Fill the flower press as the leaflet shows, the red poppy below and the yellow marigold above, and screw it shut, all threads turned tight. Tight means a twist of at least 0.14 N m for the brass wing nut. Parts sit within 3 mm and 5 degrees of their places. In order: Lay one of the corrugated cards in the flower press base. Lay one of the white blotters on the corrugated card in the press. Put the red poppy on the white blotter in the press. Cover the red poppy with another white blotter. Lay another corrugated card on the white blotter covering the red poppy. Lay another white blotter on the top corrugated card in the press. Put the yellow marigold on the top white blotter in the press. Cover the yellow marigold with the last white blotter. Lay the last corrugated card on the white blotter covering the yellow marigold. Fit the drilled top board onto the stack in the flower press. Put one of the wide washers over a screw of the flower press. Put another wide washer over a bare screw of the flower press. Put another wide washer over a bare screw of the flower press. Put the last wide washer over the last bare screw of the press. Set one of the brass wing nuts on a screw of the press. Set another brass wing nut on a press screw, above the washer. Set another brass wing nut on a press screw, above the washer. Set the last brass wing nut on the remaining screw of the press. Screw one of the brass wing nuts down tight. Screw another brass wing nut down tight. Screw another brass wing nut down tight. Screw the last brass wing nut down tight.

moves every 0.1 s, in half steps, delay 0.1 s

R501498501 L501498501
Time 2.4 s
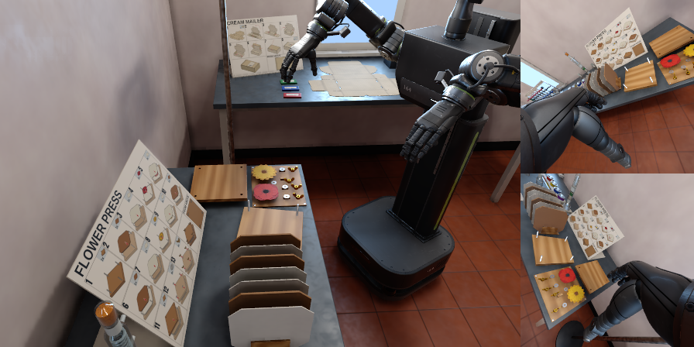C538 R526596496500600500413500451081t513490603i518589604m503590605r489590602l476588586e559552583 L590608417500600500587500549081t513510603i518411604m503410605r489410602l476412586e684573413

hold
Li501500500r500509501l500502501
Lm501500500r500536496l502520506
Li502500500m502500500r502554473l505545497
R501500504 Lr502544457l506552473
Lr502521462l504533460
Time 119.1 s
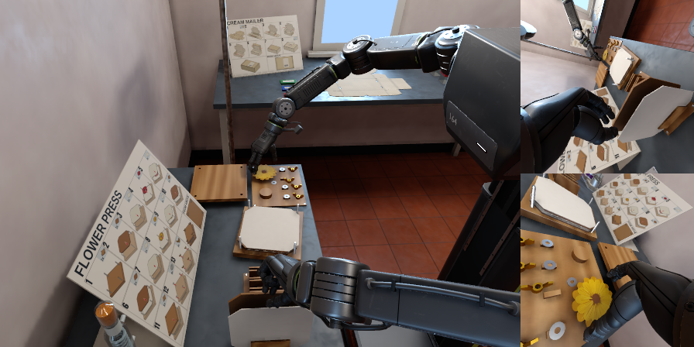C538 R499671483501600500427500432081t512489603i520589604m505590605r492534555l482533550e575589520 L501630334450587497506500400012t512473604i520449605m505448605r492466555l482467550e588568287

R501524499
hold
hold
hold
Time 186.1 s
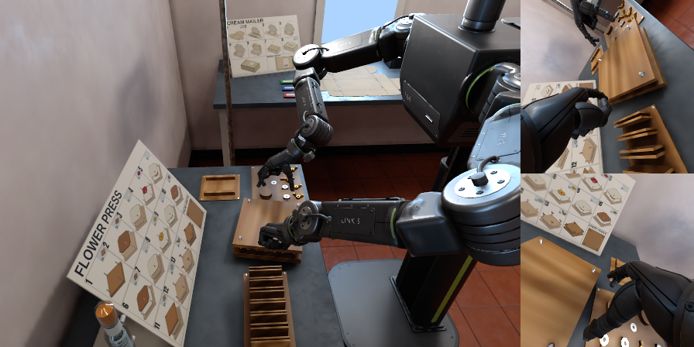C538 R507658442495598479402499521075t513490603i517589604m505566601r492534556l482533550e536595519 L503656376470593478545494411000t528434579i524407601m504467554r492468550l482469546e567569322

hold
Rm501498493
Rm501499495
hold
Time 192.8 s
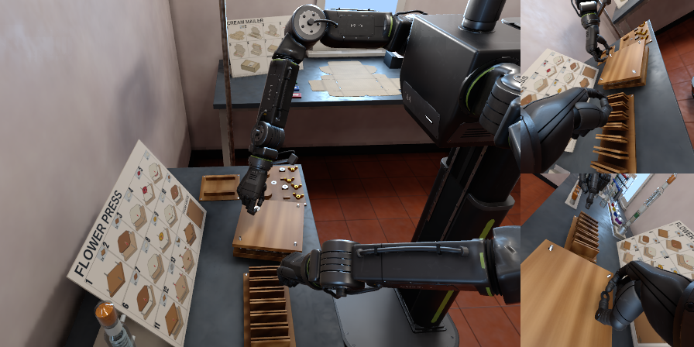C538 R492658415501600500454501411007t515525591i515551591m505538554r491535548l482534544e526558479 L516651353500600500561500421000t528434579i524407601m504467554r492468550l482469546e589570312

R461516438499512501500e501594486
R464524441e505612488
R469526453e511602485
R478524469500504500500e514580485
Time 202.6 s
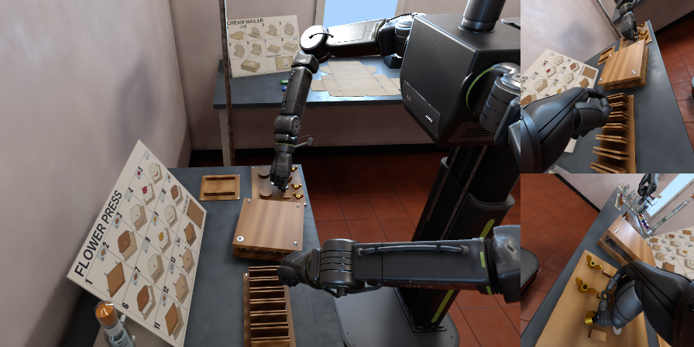C538 R515679464500600500479500402010t514523590i515554592m505537563r492534555l482533550e543586537 L516651353500600500561500421000t528434579i524407601m504467554r492468550l482469546e589570312

Rt500502500i500495500
Rt500501500i500498500
Rt500501499i500498498m500500499r500500499
R501500501t501503498i501496497m500500497r500500497l501500498
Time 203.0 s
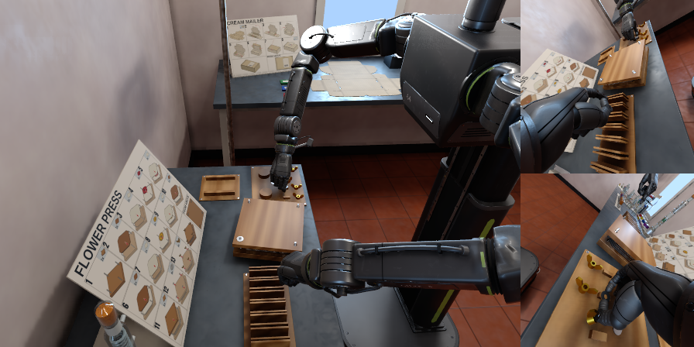C538 R515679464500600500479500402007t514524591i515551592m505537563r492534555l482533550e543586537 L516651353500600500561500421000t528434579i524407601m504467554r492468550l482469546e589570312

hold
Rt501504499i501496499m500500497
Rt500504499m500500497r500500498l501500498
Rr500500498
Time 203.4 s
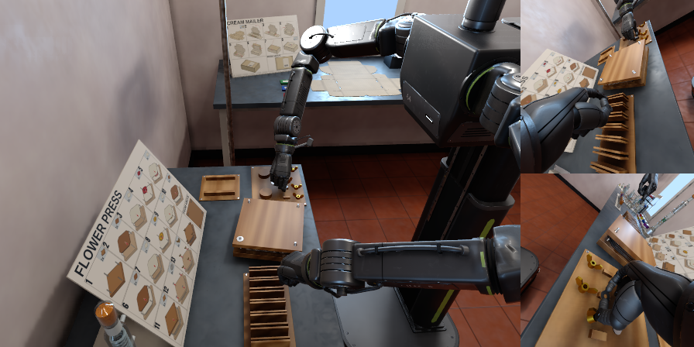C538 R515679464500600500479500402006t515525590i515551591m505537559r492534553l482533548e543586537 L516651353500600500561500421000t528434579i524407601m504467554r492468550l482469546e589570312

Ri500495498m500500497r500500498l500500498
R503500500
R503494500m500500498r500501498l500501499
R503486500
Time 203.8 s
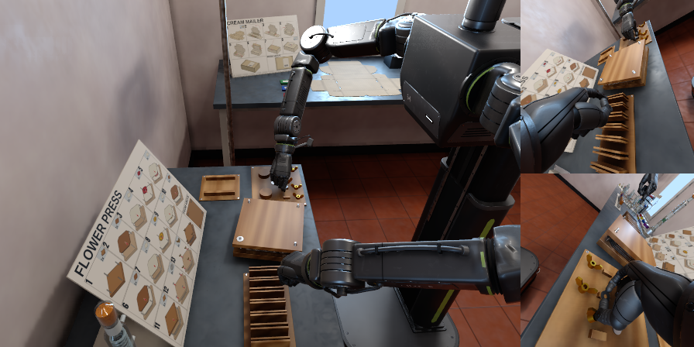C538 R515679464500600500479500402006t515525590i515550592m505537556r492534551l482533546e543586537 L516651353500600500561500421000t528434579i524407601m504467554r492468550l482469546e589570312

R497468497
R492448491m500500499r500501499l500501499
R483422481e490460501
R472406469e485454495
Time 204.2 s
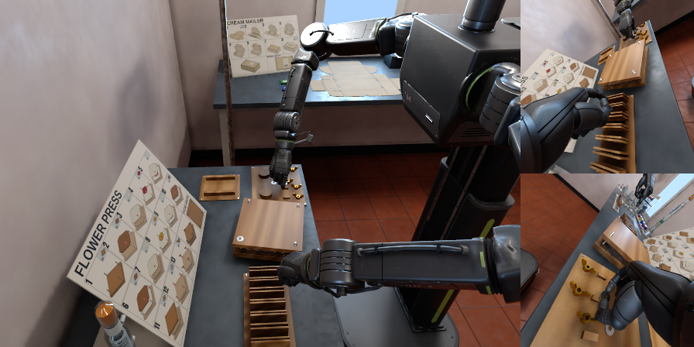C538 R514674464500600500479500402006t515525591i515550592m505537555r492535549l482534544e543584538 L516651353500600500561500421000t528434579i524407601m504467554r492468550l482469546e589570312

R459408454500502500500e474452480
R447422440500504500500
R432446426500508500500
R421470417499510501500
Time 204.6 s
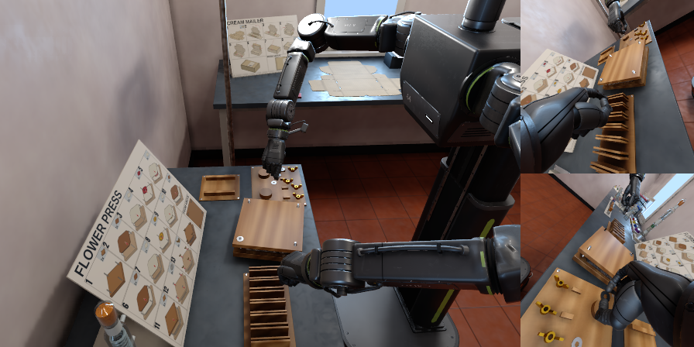C538 R508661456500600500478500402006t515525591i515550592m505537554r492535549l482535544e540577536 L516651353500600500561500421000t528434579i524407601m504467554r492468550l482469546e589570312

R419490414499510501500
R424504417499510501500
R434518428499508501500
R446524439499506501500
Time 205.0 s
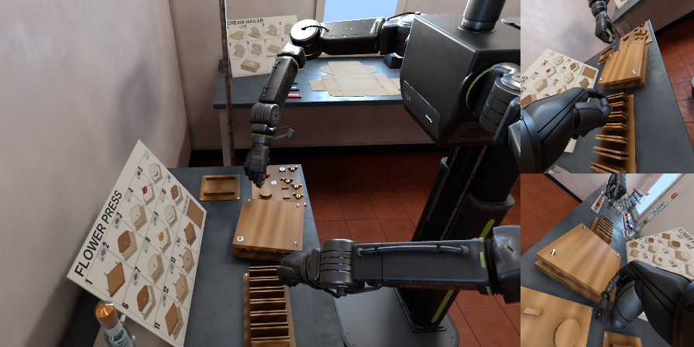C538 R495659443501600500473500404006t515525591i515550592m505537554r492535549l482535544e533578524 L516651353500600500561500421000t528434579i524407601m504467554r492468550l482469546e589570312

R460526455
R472522469
R485516484
hold
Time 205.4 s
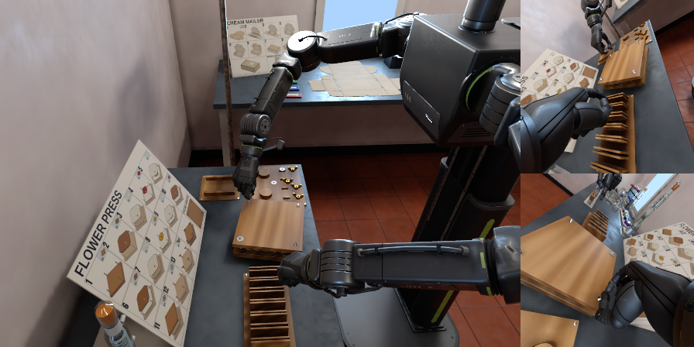C538 R488663436500600500471500404006t515525591i515550592m505537554r492535549l482535544e530584513 L516651353500600500561500421000t528434579i524407601m504467554r492468550l482469546e589570312

hold
hold
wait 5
R501498504
hold
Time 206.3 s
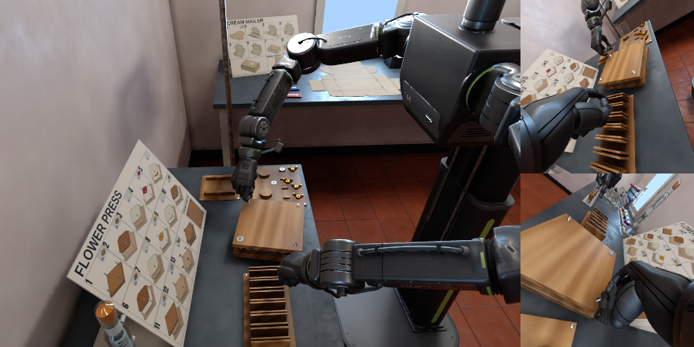C538 R487663435500600500471500404006t515525591i515550592m505537554r492535549l482535544e530585512 L516651353500600500561500421000t528434579i524407601m504467554r492468550l482469546e589570312

hold
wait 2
R501502501
R501504501
R501510499
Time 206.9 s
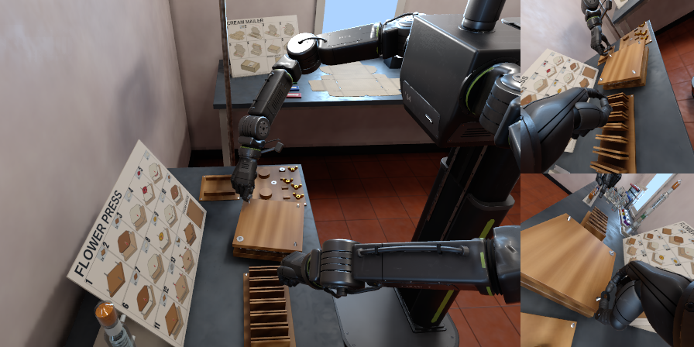C538 R487663435500600500471500404006t515525591i515550592m505537554r492535549l482535544e530585512 L516651353500600500561500421000t528434579i524407601m504467554r492468550l482469546e589570312

R501512499e498506489
R501516499
R501518501
R503514500
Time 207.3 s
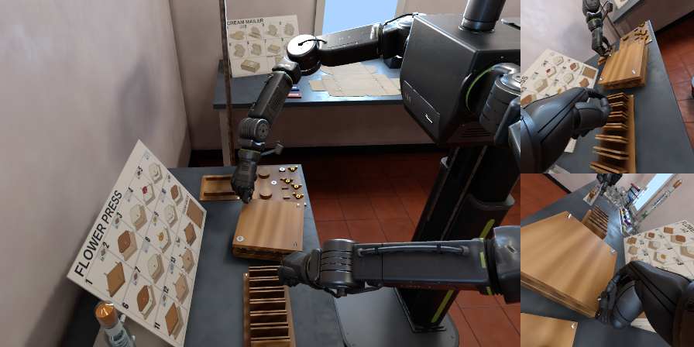C538 R487665435500600500471500404006t515525591i515550592m505537554r492535549l482535544e530586511 L516651353500600500561500421000t528434579i524407601m504467554r492468550l482469546e589570312

hold
hold
hold
hold
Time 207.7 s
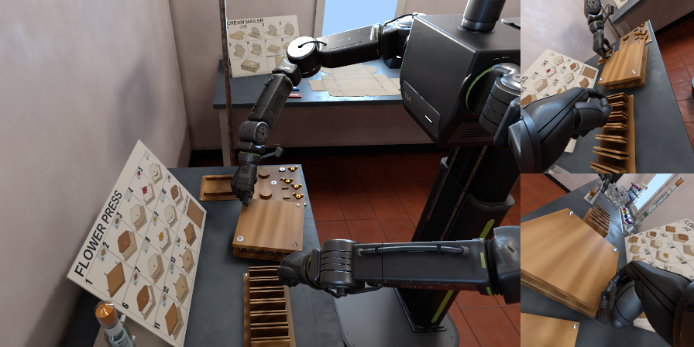C538 R487667435500600500471500404006t514525591i515550592m505537554r492535549l482535544e530587510 L516651353500600500561500421000t528434579i524407601m504467554r492468550l482469546e589570312

R503502503
R501504501t500503498i500497499
R501506501t500501500i500499500
Rt500499500i500501500
Rt500498500i500502500
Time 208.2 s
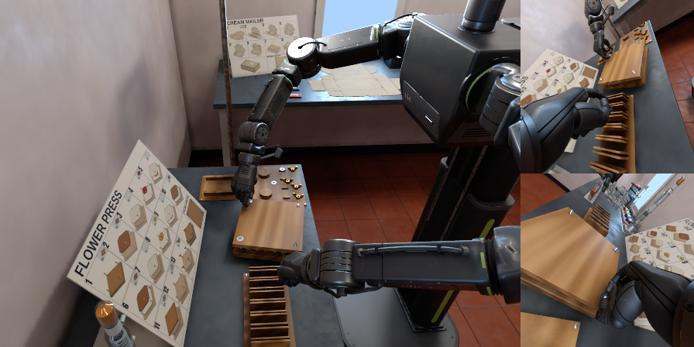C538 R487668435500600500471500404006t514525591i515550592m505537554r492535549l482535544e530588510 L516651353500600500561500421000t528434579i524407601m504467554r492468550l482469546e589570312

Rt500497500i500503500
Rt499496500i499506500m500500502r500500501l500500501
Rt500494501i499508500m500499505r500500503l500499503
Rt500497500m500500505
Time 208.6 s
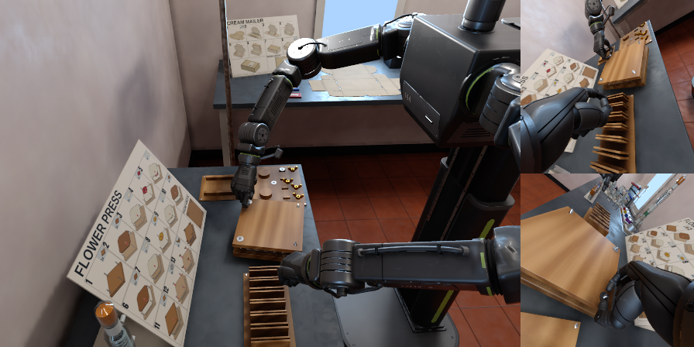C538 R487668435500600500471500404011t514522591i515554592m505537555r492535549l482535544e530588510 L516651353500600500561500421000t528434579i524407601m504467554r492468550l482469546e589570312

Rm500500505r500500503l500500503
Rl500500501
Rm500500503r500500502l500500501
Rl500500501
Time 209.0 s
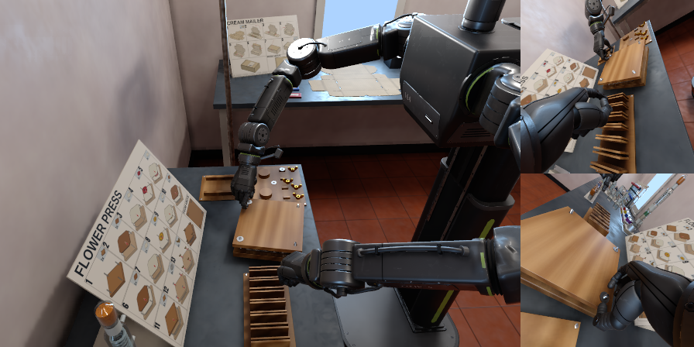C538 R487668435500600500471500404017t514519591i514560592m505537561r492535553l482534548e530588510 L516651353500600500561500421000t528434579i524407601m504467554r492468550l482469546e589570312

R503496503
R503482503r500499501l500500501
R503466503r500499502l501499502
R503456503
R503458503
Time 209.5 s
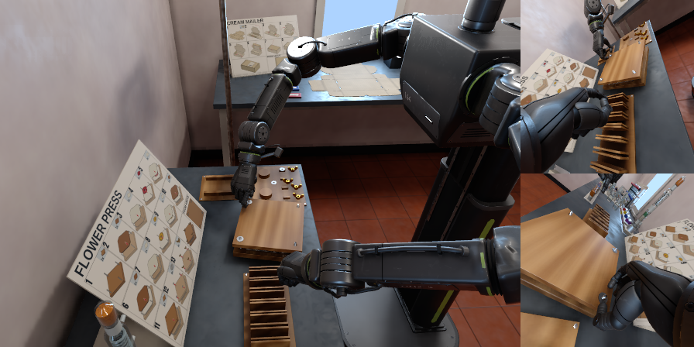C538 R487666435500600500471500404017t514519591i514560592m505537562r492534555l482534549e530587511 L516651353500600500561500421000t528434579i524407601m504467554r492468550l482469546e589570312

R503468500
R503482500
hold
hold
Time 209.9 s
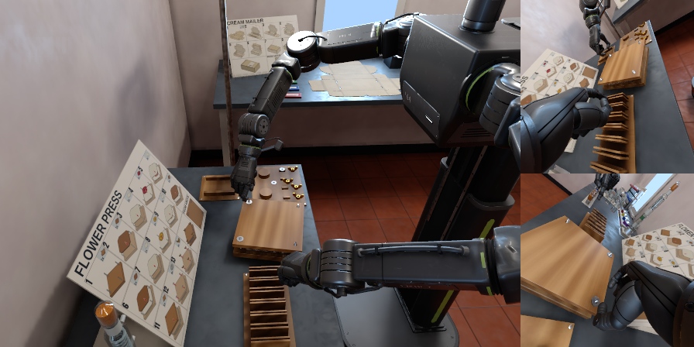C538 R487661435500600500471500404017t514519591i514560592m505537562r492534556l482533550e529583512 L516651353500600500561500421000t528434579i524407601m504467554r492468550l482469546e589570312

hold
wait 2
R503494503
R503488503
R505480506
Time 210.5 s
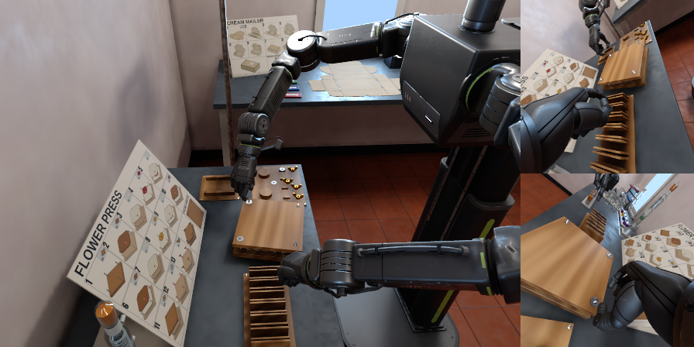C538 R487661435500600500471500404017t514519591i514560592m505537562r492534556l482533550e529583512 L516651353500600500561500421000t528434579i524407601m504467554r492468550l482469546e589570312

R508478512
R514480522e503480521
R521486535
R528492553500498500500
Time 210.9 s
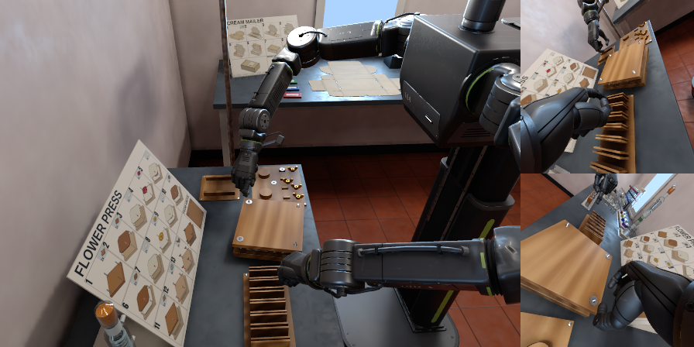C538 R488658437500600500471500404017t514519591i514560592m505537562r492534556l482533550e530581514 L516651353500600500561500421000t528434579i524407601m504467554r492468550l482469546e589570312

R538498570500496500500
R547502589500492500500
R555504604500490500500e544492589
R557510607501490499500e553498590
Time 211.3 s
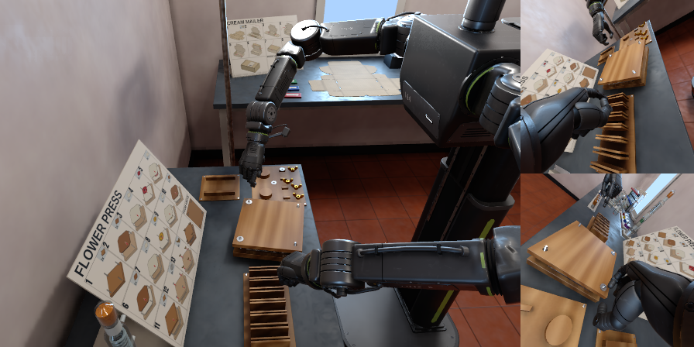C538 R494657448499600500473499404017t514519591i514560592m505537562r492534556l482533550e533578524 L516651353500600500561500421000t528434579i524407601m504467554r492468550l482469546e589570312

R556516605501490499500e554502583
R550528592
R543542579500494497500
R534554563
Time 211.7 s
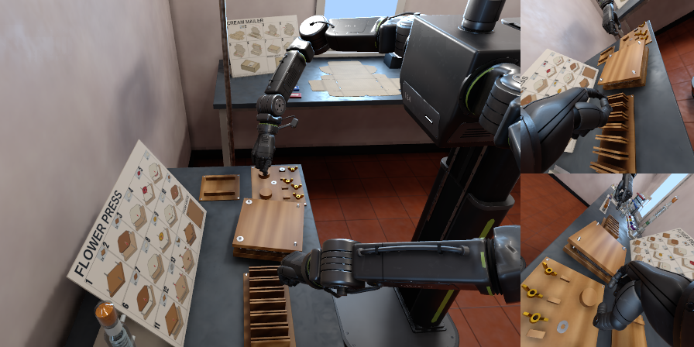C538 R502661463499600500478500402017t514519591i514560592m505537562r492534556l482533550e541578537 L516651353500600500561500421000t528434579i524407601m504467554r492468550l482469546e589570312

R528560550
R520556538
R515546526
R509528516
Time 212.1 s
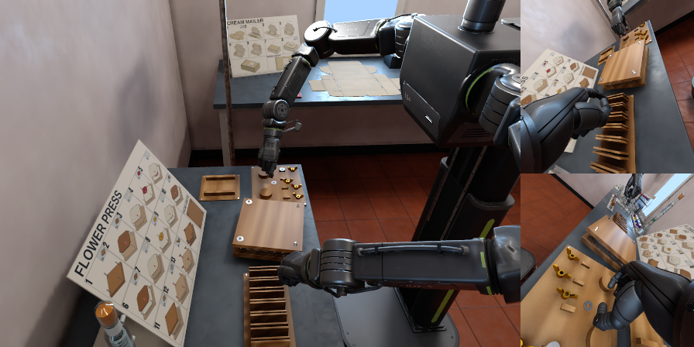C538 R506669471500600500479500402017t514519591i514560592m505537562r492534556l482533550e547583542 L516651353500600500561500421000t528434579i524407601m504467554r492468550l482469546e589570312

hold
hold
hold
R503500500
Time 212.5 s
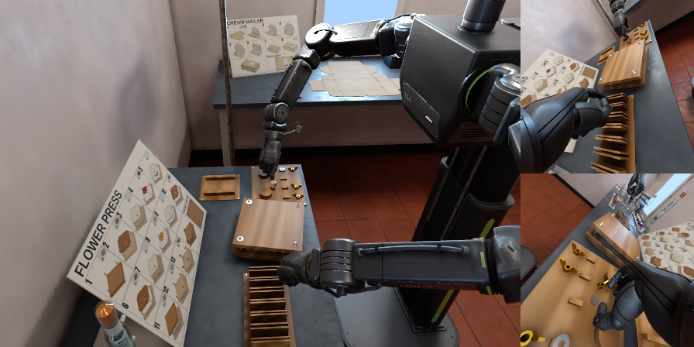C538 R507672473500600500479500402017t514519591i514560592m505537562r492534556l482533550e548586542 L516651353500600500561500421000t528434579i524407601m504467554r492468550l482469546e589570312

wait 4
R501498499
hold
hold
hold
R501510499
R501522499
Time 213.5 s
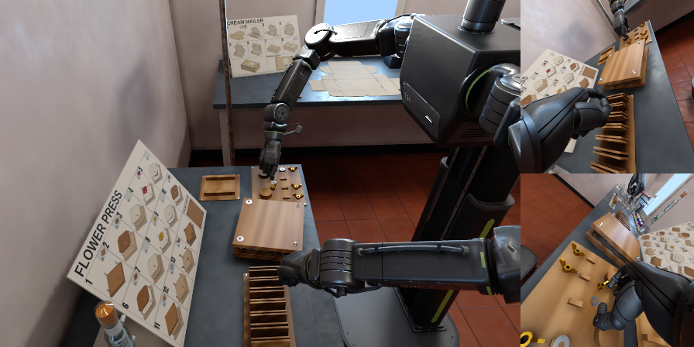C538 R507672472500600500479500402017t514519591i514560592m505537562r492534556l482533550e547586542 L516651353500600500561500421000t528434579i524407601m504467554r492468550l482469546e589570312

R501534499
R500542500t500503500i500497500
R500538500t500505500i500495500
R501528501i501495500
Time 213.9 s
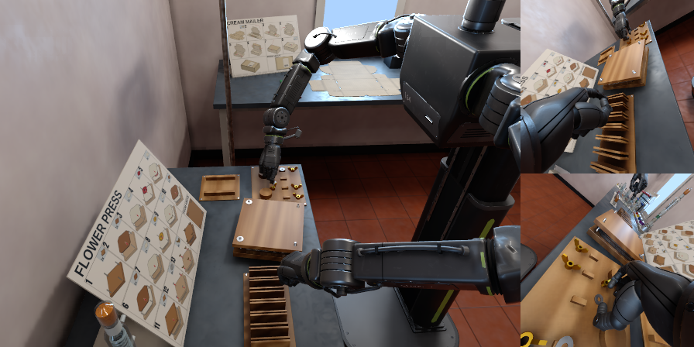C538 R507677472501600500479500402016t514519591i514560592m505537562r492534556l482533550e547589541 L516651353500600500561500421000t528434579i524407601m504467554r492468550l482469546e589570312

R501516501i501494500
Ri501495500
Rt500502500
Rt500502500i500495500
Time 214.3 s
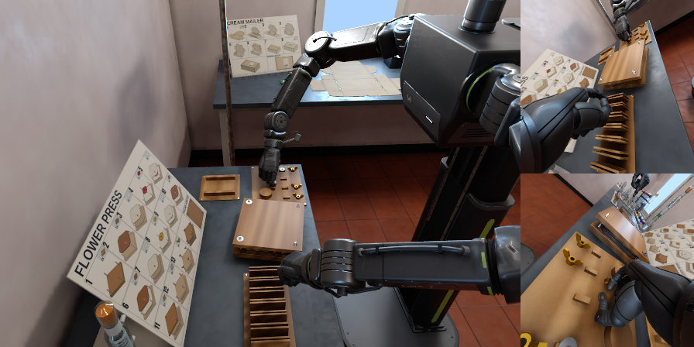C538 R506679472500600499479499402009t514524591i515554592m505537562r492534556l482533550e547591540 L517651353500600500561500421000t528434579i524407601m504467554r492468550l482469546e589570312

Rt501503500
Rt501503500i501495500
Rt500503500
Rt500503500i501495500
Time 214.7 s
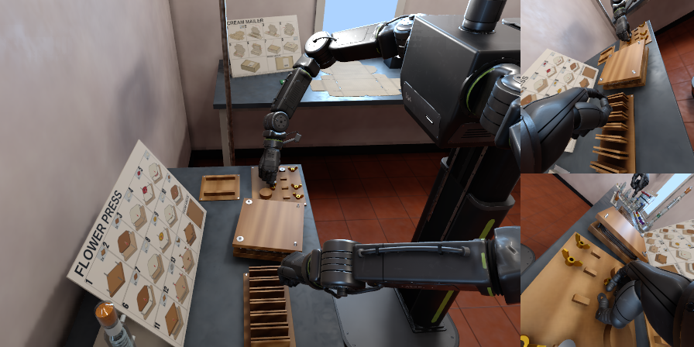C538 R506679471500600499479499402005t515527591i515553592m505537562r492534556l482533550e547591540 L516651353500600500561500421000t528434579i524407601m504467554r492468550l482469546e589570312

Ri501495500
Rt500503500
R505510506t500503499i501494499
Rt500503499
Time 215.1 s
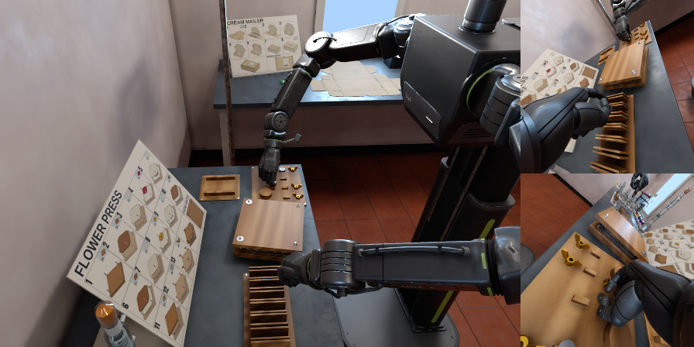C538 R506679471500600499479499402001t515530591i515551593m505537562r492534556l482533550e547591540 L516651353500600500561500421000t528434579i524407601m504467554r492468550l482469546e589570312

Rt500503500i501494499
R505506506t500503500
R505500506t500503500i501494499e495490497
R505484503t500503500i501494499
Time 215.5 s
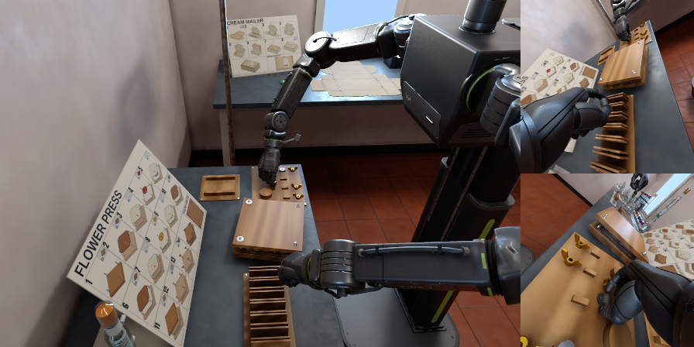C538 R506679471500600499479499402000t515534590i515549592m505537562r492534556l482533550e547591540 L516651353500600500561500421000t528434579i524407601m504467554r492468550l482469546e589570312

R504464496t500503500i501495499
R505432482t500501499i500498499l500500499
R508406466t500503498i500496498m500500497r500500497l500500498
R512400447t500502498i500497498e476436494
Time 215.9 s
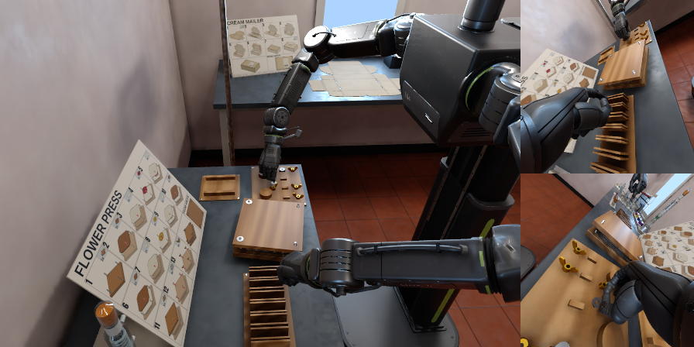C538 R507673470500600500479500402000t515535591i516545592m505537562r492534556l482533550e547587540 L516651353500600500561500421000t528434579i524407601m504467554r492468550l482469546e589570312

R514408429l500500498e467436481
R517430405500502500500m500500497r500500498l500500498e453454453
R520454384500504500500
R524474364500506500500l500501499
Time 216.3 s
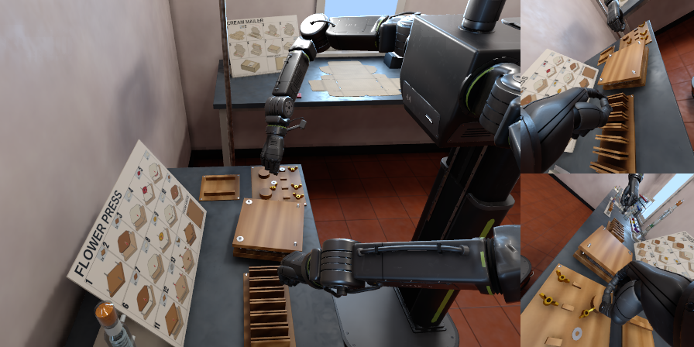C538 R508660459500600500479500402000t514535590i516544591m506537558r492534552l482533547e542577538 L516651353500600500561500421000t528434579i524407601m504467554r492468550l482469546e589570312

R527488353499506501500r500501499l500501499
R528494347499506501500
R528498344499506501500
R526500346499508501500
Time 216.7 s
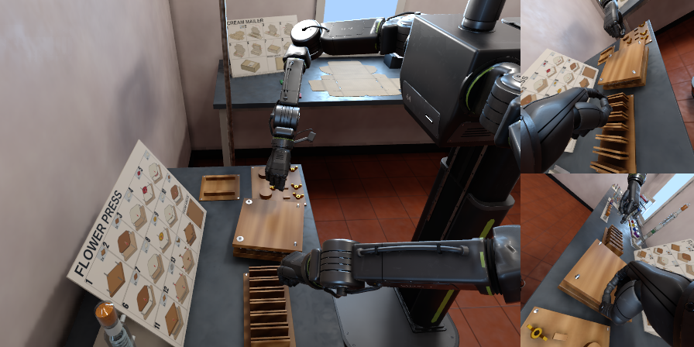C538 R512658436500600501476501403000t514535590i516544591m506537557r492535551l482534546e533579524 L516651353500600500561500421000t528434579i524407601m504467554r492468550l482469546e589570312

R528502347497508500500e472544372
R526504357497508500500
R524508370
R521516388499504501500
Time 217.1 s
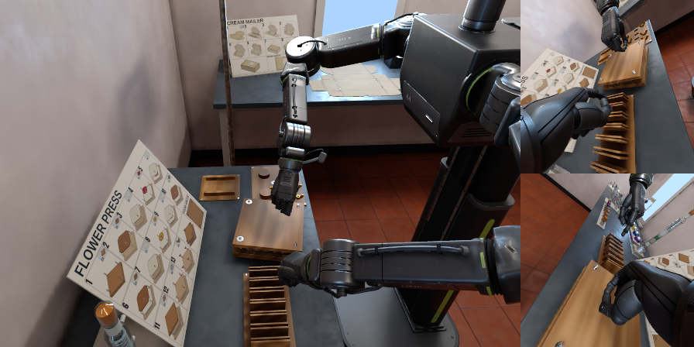C538 R515658412500600501473501404000t514535590i516544591m506537557r492535551l482534546e528585505 L516651353500600500561500421000t528434579i524407601m504467554r492468550l482469546e589570312

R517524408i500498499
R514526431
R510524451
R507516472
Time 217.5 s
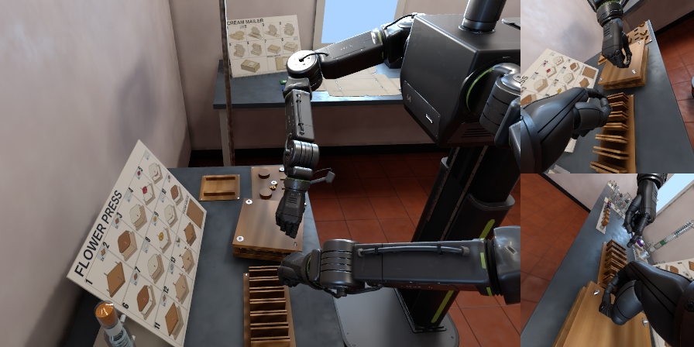C538 R518662397500600500471500404000t514535590i516544591m506537557r492535551l482534546e528591491 L516651353500600500561500421000t528434579i524407601m504467554r492468550l482469546e589570312

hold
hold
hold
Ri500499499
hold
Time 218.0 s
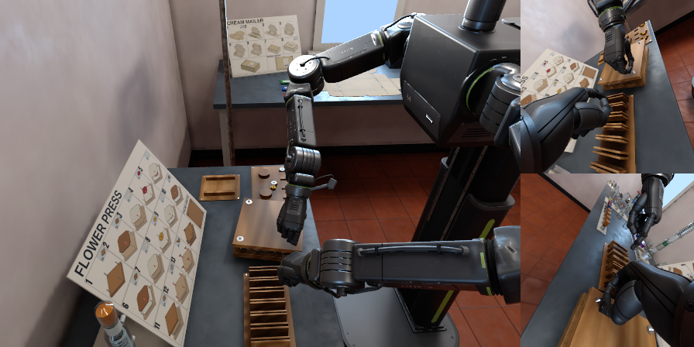C538 R518663394500600500471500404000t514535590i516545591m506537557r492535551l482534546e529593487 L516651353500600500561500421000t528434579i524407601m504467554r492468550l482469546e589570312

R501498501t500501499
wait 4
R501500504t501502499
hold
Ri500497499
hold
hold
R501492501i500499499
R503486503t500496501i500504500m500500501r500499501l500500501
